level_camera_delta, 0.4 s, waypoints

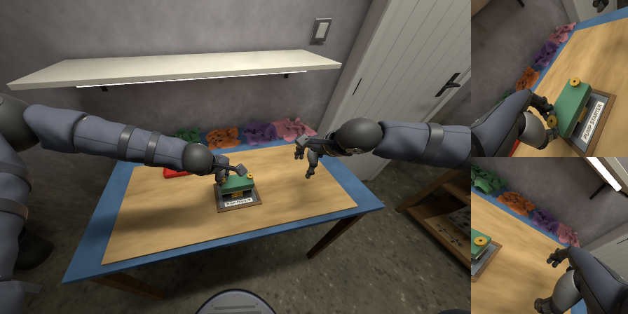R 229 382 366, -1 100 0, -4 0 100, 70, tips 15 4 124, 24 89 125, 6 89 125, -10 40 66, -21 39 60. L -48 448 356, -1 100 0, -28 -1 -96, 17, tips 16 -30 124, 24 -62 126, 6 -61 125, -10 -40 63, -21 -39 57. Base. Head -2 43. Camera 567, 0 69 73, 100 0 0

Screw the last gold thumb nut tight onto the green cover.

R500500499500500500501t500500500i500500500m500500500r500500500l499500500 L500499499499572499485t500482494i498512496m500509496r500500495l501499497 B500500500
